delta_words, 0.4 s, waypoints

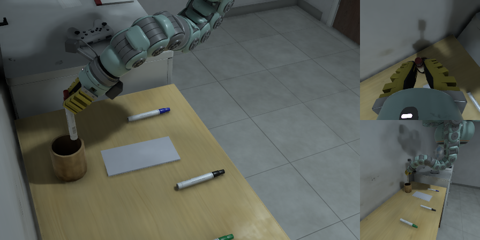R -209 565 702, -70 71 -6, -8 1 100, 12. Camera 1553, 4 66 75, 100 -5 0

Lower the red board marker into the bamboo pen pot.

R left 22 down 6 away 1 ccw 1 close 6
